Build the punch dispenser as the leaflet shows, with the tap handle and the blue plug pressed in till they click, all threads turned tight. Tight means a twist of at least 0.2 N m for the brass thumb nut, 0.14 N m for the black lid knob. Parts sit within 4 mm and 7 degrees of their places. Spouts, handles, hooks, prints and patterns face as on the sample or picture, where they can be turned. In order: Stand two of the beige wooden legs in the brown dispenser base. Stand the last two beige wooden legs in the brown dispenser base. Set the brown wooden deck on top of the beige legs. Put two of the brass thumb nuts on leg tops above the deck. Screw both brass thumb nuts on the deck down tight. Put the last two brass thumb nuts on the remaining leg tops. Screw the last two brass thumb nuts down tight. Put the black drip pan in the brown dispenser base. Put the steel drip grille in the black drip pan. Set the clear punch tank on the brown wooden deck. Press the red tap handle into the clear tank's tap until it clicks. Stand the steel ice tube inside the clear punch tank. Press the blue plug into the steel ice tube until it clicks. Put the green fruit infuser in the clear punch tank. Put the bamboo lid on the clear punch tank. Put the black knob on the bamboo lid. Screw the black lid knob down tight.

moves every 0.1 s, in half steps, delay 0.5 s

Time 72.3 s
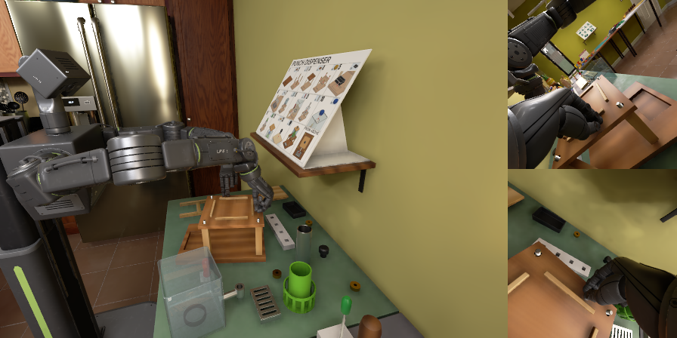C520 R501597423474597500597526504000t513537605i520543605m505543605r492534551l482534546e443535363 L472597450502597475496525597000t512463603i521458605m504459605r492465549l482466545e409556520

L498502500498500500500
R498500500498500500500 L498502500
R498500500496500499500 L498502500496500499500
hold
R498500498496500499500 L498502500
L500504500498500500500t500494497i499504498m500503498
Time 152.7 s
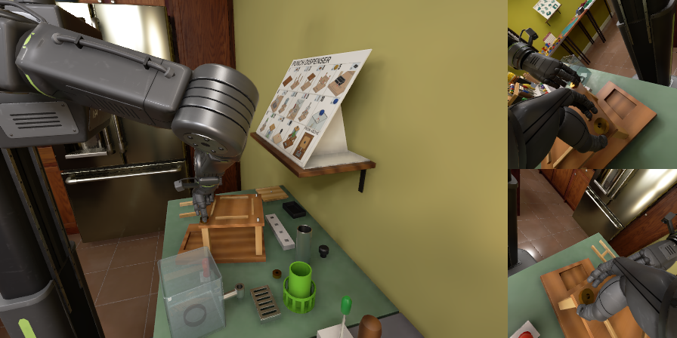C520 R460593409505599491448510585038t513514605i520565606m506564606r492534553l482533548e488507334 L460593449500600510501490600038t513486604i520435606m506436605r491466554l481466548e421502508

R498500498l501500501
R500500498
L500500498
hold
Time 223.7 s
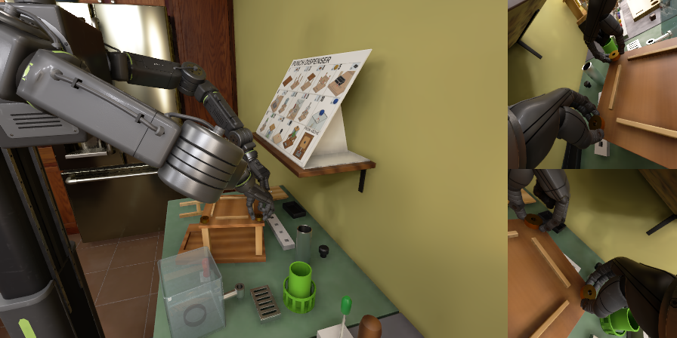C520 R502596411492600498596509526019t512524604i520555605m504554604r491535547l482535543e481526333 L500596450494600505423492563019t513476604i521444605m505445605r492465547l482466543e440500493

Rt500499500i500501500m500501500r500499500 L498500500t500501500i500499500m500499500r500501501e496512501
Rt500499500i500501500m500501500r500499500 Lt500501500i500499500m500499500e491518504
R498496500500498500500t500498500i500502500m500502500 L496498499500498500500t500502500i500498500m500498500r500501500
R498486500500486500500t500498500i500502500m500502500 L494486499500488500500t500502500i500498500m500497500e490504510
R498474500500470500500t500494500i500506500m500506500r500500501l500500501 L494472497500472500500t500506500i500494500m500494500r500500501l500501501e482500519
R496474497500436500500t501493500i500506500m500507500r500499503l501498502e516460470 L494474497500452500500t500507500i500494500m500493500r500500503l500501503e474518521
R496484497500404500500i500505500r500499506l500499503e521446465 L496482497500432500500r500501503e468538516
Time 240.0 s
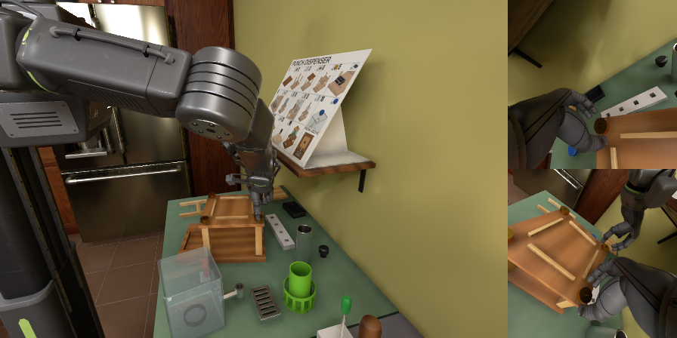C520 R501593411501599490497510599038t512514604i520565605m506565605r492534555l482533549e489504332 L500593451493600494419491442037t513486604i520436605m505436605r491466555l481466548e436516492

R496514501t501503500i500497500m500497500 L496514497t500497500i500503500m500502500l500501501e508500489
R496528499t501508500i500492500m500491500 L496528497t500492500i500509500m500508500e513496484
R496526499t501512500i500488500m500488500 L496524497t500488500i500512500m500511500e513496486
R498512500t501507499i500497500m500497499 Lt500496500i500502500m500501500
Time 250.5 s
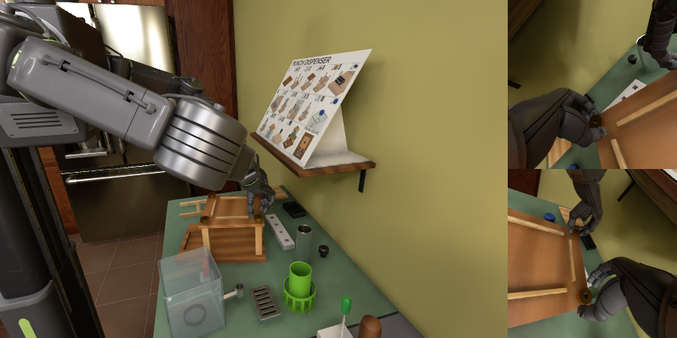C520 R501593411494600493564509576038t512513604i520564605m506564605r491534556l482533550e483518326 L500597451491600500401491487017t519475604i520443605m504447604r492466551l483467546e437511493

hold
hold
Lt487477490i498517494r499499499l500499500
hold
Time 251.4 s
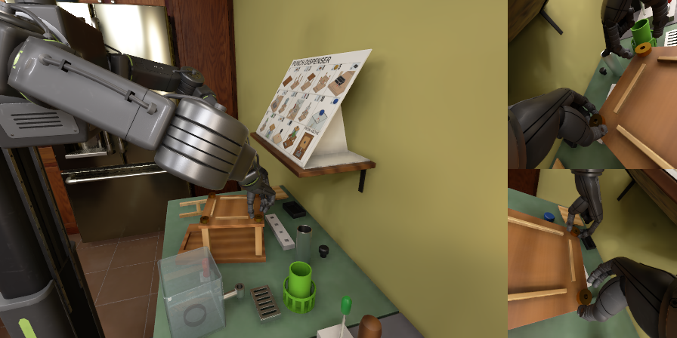C520 R501593411494600493564509576038t512513604i520564605m506564605r491534556l482533550e483518326 L500597451492600503405491530016t520474604i520443605m504449603r492465547l482466543e438504495

Lt498502500i500497500m500496500
Lt496509500i500492500m501489501r500500502l501501503
Lt493510500m501488501r499501505
Lt494507500i500492499m502491501l500501505
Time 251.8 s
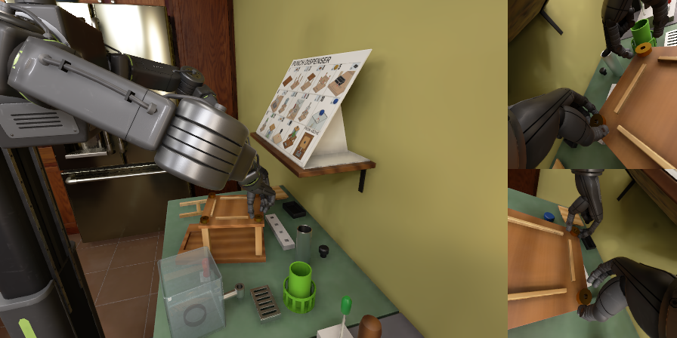C520 R501593411494600493564509576038t512513604i520564605m506564605r491534556l482533550e483518326 L500597451492600503405491530018t522476604i520442606m503449604r492465548l482466543e438503495

Lt495502501i500498500m501497501
L498498500i500502500r500500502l500500503
Lt498499500i500504500r500500502
Li500503500m500501500
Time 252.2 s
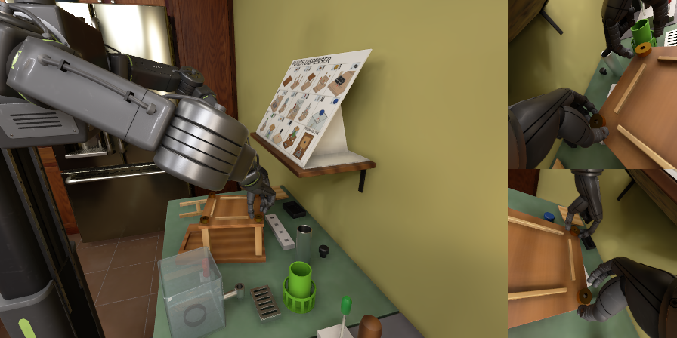C520 R501593411494600493565509576038t512513604i520564605m506564605r491534556l482533550e483518326 L500597451492600503405492530025t520479604i520440606m503444604r492466548l482466543e438504495

Lr500500502l500500501
R499488496500498500500t500495500i500506500m500506500 L496484499t500506500i500495500m500495500
R504468491500496498500t500489500i500512500m500512500 L496460501t500512500i500489500m500489500
R517458475499488496500t500484500i500517500m500517500 L481444517500492498500t500516500i500484500m500484500
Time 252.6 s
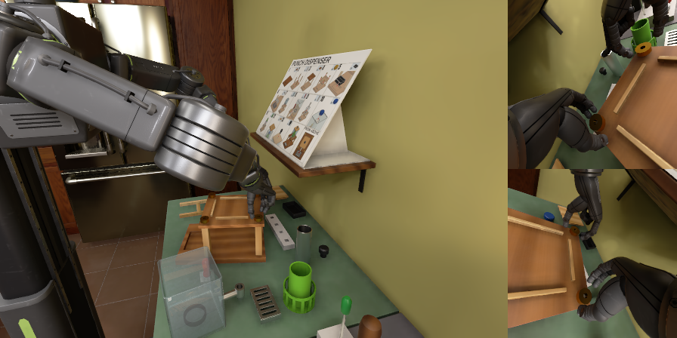C520 R501593411494600493564509576038t512513604i520564605m506564605r491534556l482533550e483518326 L500597451492600503405491530039t514485605i520433605m505435605r492467553l482467548e438504495

R536464450499476494500t501482499i500518499m500518500 L453444544500480498500t500513500
R550478430500464492500t501485498m500515500 L426460567501470496500e416488569
R558488417498458489500i500507499 L408484586499462494500e397502572
R559496416500454490500i500504499 L400504595499458494500
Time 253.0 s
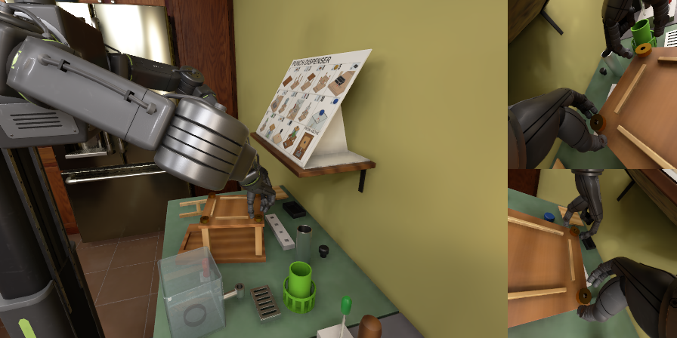C520 R501592410494600493564509576043t512512604i520567605m506567605r491534556l482533550e483518326 L500595451492600503405491530041t513487604i520434605m505434605r492467555l482467550e438503495

R551506416500454490500t500498500i500502500 L400514599499456494500
R540518420500454488500e500460478 L409506605500454492500
R523532423500454488500 L424494612500454492500
R508546426502456488500 L456470616502456490500
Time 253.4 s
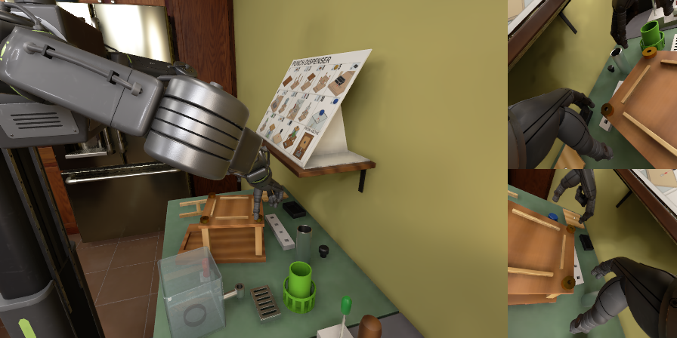C520 R508587402499600492553507585081t513492604i520586605m506587605r491534556l482533550e484511319 L493587459493600503402493519069t513502605i520420605m505420605r492467556l482467550e430499503

R491562431502456488500 L491448612502460490500
R476578434502454488500 L528428601502468490500
R461590438504454489500 L555416586502476490500e495464505
R450600440504452489500 L564418569503482493500e512462502
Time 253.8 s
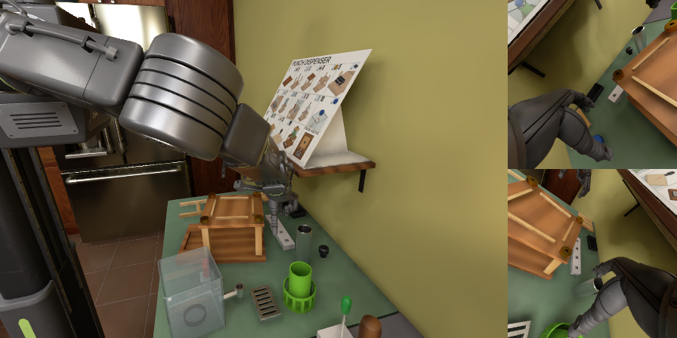C520 R516588388507599493528505596081t513489603i520589604m506590605r491534556l482533550e483503312 L477589476497600501400498493070t513502605i520420605m505420605r492467556l482467550e410502514

R444604442506454489500 L559428552503486494500
R447596449504458491500 L542448535
R453582458504466491500 L523470519501496496500
R467558471503476494500
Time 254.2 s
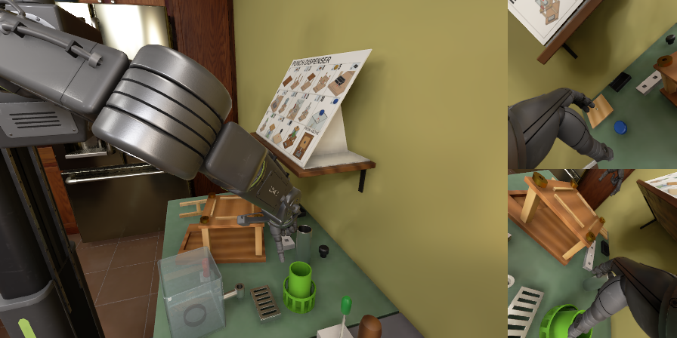C520 R515599378515599497503503600081t513489603i520589604m506590605r491534556l482533550e480506307 L477580494503600501404503472070t513502605i520420605m505420605r492467556l482467550e396498518

R481532484503486496500
R491512494500494498500
L498500500
hold
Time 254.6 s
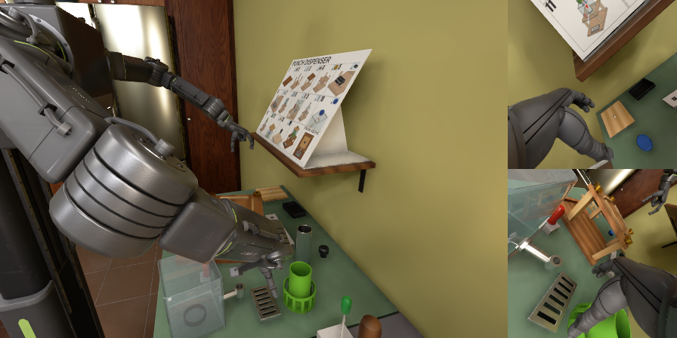C520 R507616369520598504478501598081t513489603i520589604m506590605r491534556l482533550e471522302 L486569503506600502407506465070t513502605i520420605m505420605r492467556l482467550e398493518

hold
hold
R498500498t500498499i500504498m499501499r500500501
Rt500491495i499511494m499507496r500501513l500499504
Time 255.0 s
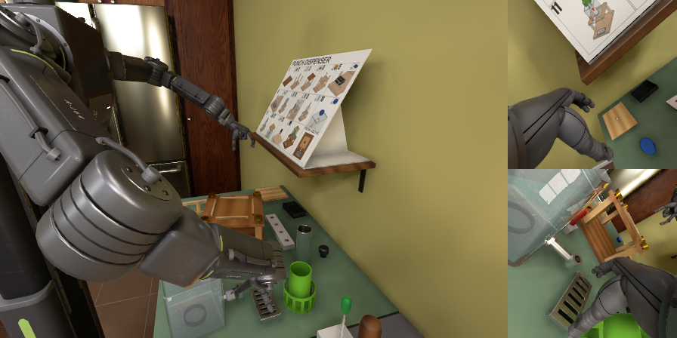C520 R503622366521597507470500596081t513489603i520589604m506590605r491534556l482533550e467528302 L487568503507600502407507465070t513502605i520420605m505420605r492467556l482467550e398493518

Rt499485491i498514491m498514492r497521536l499505524
Rt498483488i498519486m498514491r497556538l495533538
R498498500t498488490m499515490r498575519l492567520
Rm499509492r499559499l492565500
Rt499497497m500506495r501529490
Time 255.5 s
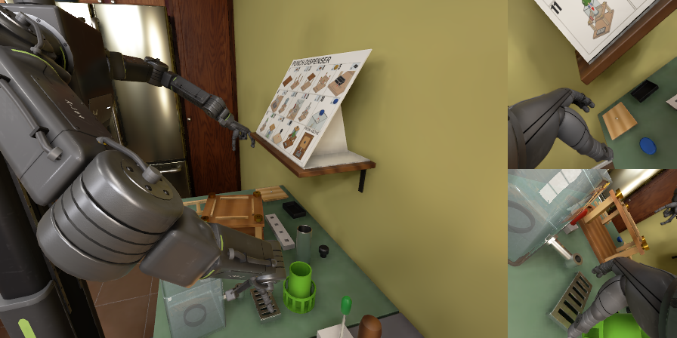C520 R504622366521597506470500595081t513488603i520590604m505590605r491534556l482533550e467528302 L487569503507600503407507465070t513502605i520420605m505420605r492467556l482467550e398493518

Rt502499499r501509494l499516487
Rl500507493
hold
hold
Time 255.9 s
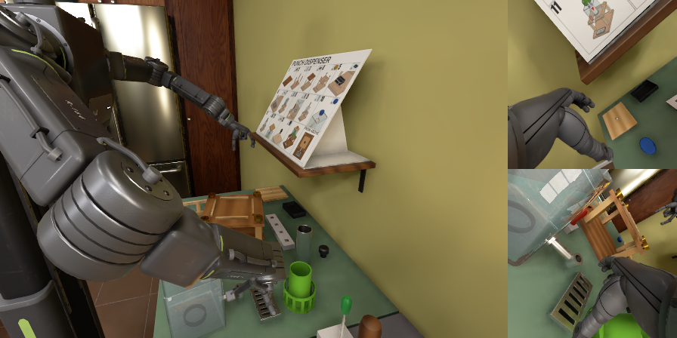C520 R504622366521597506470500595081t511471591i518608591m504607594r488593596l476577588e467528302 L487569503507600503407507465070t513502605i520420605m505420605r492467556l482467550e398493518

Rr500501500
hold
hold
R500516500t500505505i500495505m500494505r500494505l502495505
R502536500500498500500t500510509i500489509m500489509r500489509l502491510
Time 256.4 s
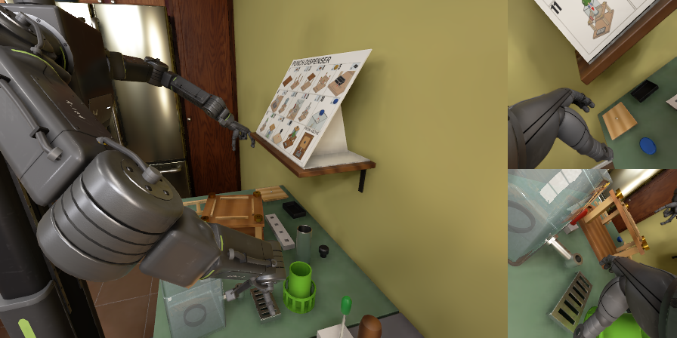C520 R504622366521597506470500595081t513469589i518610590m503611591r490611588l474605570e467528302 L487569503507600503407507465070t513502605i520420605m505420605r492467556l482467550e398493518

R502548500t500511509i500488509m500488509r500488509l502491510
R500546500i500493505m500495504r500494504l501498503
R500532500t500503502i500498501r500496502l501497503
Rt500499498i500496502m500499500r500498501e499510514
Rt500495496i500498501m500497502
R498500498500500498500t500499500i500499501
Rt500505503i500498501m500499501
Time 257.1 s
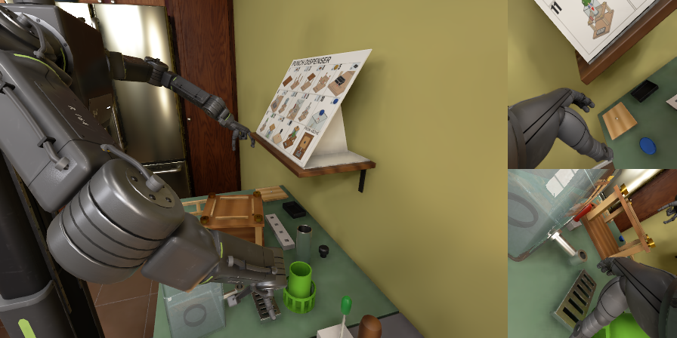C520 R504626366521598507470500595081t513477597i518601597m504602598r490602595l476598578e466532305 L487569503507600503407507465070t513502605i520420605m505420605r492467556l482467550e398493518

Rt500515506i500492503m500497501
Rt500502500i500501500m500500499
Rt500504502i500497502m500495503r500494503l500495504
Rt500505503i500494503m500490504r500489505l500491506
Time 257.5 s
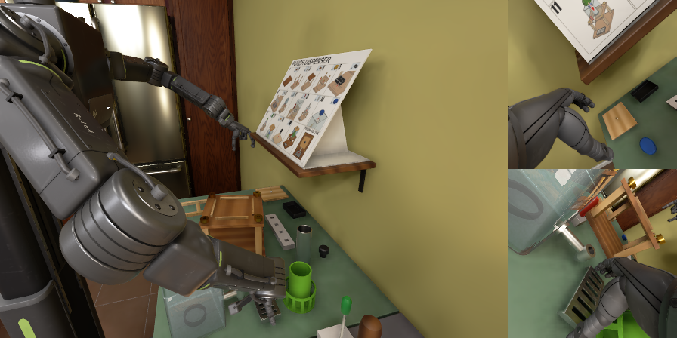C520 R504631366521598507469500595081t513479597i518596600m504599600r490598597l477595580e465535308 L487569503507600503407507465070t513502605i520420605m505420605r492467556l482467550e398493518

Ri500494503l500491506
Rt500504502i500496502m500496502r500497502
Ri500501500m500503500r500498501
R496500499t500508502i500498500m500502499r500498500
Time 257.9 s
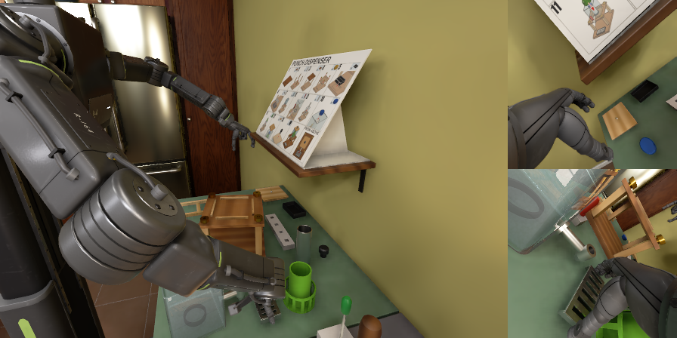C520 R504631366522597507469500595081t513487601i517592602m504596601r490598597l477595580e465534308 L487569503507600503407507465070t513502605i520420605m505420605r492467556l482467550e398493518

Rt500512503i500495501m500499500
Rt500513503i500493502m500497500
Rt500512503i500492503m500494502r500496501
Rt500514504i500490504l500498501
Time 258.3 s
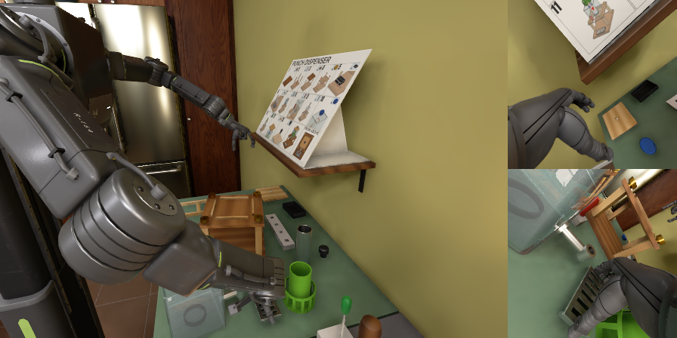C520 R504630366522597507469500595081t513487602i517591603m504589605r490589602l477586587e465534307 L487569503507600503407507465070t513502605i520420605m505420605r492467556l482467550e398493518

hold
hold
R500502498t501515504m500496500
hold
